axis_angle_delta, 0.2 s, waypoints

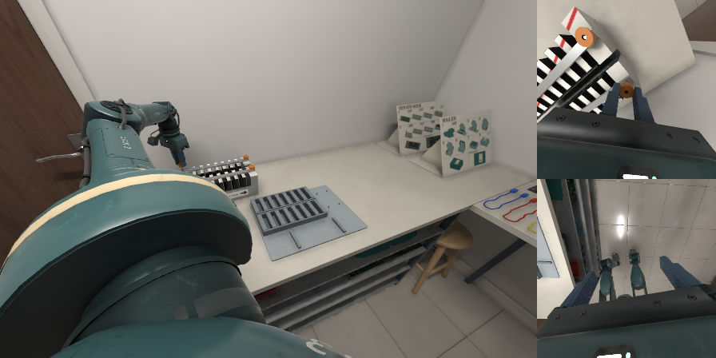R 397 -124 313, 0 0 -100, 0 -100 0, 110. L 163 806 154, 0 1 -100, -41 91 1, 23. Base. Head 54 36. Camera 81 71 538, 48 65 -59, 81 -59 0

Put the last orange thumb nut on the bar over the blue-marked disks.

right position: 0.0 0.0 0.0
left position: 0.0 0.0 -0.4; rotation: -0.23 -0.08 -0.97 0.1; gripper: 0.0
base: 0.0 0.0 0.0
head: -0.1 0.0
